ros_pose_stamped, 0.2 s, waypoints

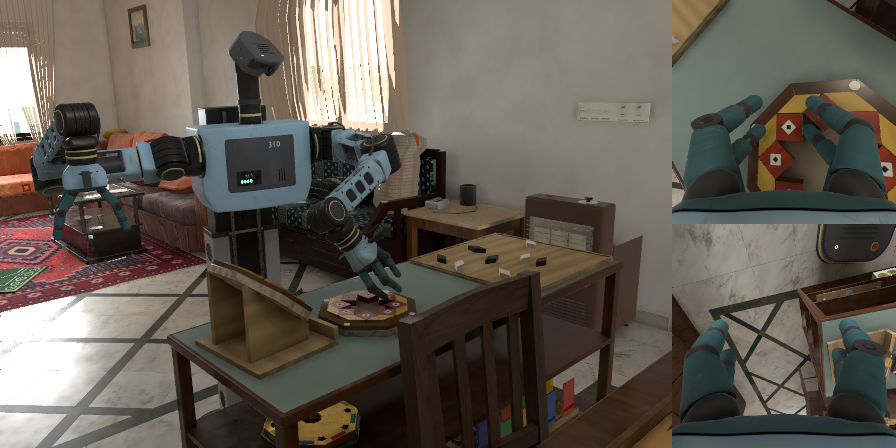R 337 -465 1061, 0 0 -100, 0 100 0, 112, tips 19 -66 131, 19 66 131, -19 66 131, -19 -66 131. L 551 127 884, 17 61 -78, 82 -52 -22, 44, tips 19 30 131, 19 -30 131, -19 -29 131, -19 30 131. Base. Camera 1638 -564 1342, -86 44 -24, 46 88 -4
right_pose: {position: {x: 0.3375, y: -0.4647, z: 1.0605}, orientation: {x: 0.000, y: -1.000, z: -0.001, w: 0.001}}
right_gripper: {position: 0.1117}
right_thumb: {thumb_x: 0.0186, thumb_y: -0.0659, thumb_z: 0.1311}
right_index: {index_x: 0.0186, index_y: 0.0658, index_z: 0.1312}
right_middle: {middle_x: -0.0186, middle_y: 0.0658, middle_z: 0.1312}
right_ring: {ring_x: -0.0186, ring_y: -0.0658, ring_z: 0.1312}
left_pose: {position: {x: 0.5510, y: 0.1273, z: 0.8844}, orientation: {x: -0.842, y: -0.423, z: -0.227, w: 0.246}}
left_gripper: {position: 0.0439}
left_thumb: {thumb_x: 0.0186, thumb_y: 0.0301, thumb_z: 0.1310}
left_index: {index_x: 0.0186, index_y: -0.0301, index_z: 0.1311}
left_middle: {middle_x: -0.0186, middle_y: -0.0294, middle_z: 0.1309}
left_ring: {ring_x: -0.0186, ring_y: 0.0300, ring_z: 0.1308}
base: {forward: 0.0000, left: 0.0000, turn_left: 0.000}

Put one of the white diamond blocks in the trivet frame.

right_pose: {position: {x: 0.3373, y: -0.4646, z: 1.0606}, orientation: {x: 0.000, y: -1.000, z: 0.000, w: 0.001}}
right_thumb: {thumb_x: 0.0186, thumb_y: -0.0658, thumb_z: 0.1312}
right_index: {index_x: 0.0186, index_y: 0.0657, index_z: 0.1312}
right_middle: {middle_x: -0.0186, middle_y: 0.0657, middle_z: 0.1312}
right_ring: {ring_x: -0.0186, ring_y: -0.0657, ring_z: 0.1312}
left_pose: {position: {x: 0.5512, y: 0.1460, z: 0.9028}, orientation: {x: -0.867, y: -0.372, z: -0.242, w: 0.228}}
left_thumb: {thumb_x: 0.0186, thumb_y: 0.0301, thumb_z: 0.1309}
left_index: {index_x: 0.0186, index_y: -0.0302, index_z: 0.1311}
left_middle: {middle_x: -0.0186, middle_y: -0.0298, middle_z: 0.1310}
left_ring: {ring_x: -0.0186, ring_y: 0.0293, ring_z: 0.1307}
base: {forward: 0.0001, left: 0.0003, turn_left: 0.000}
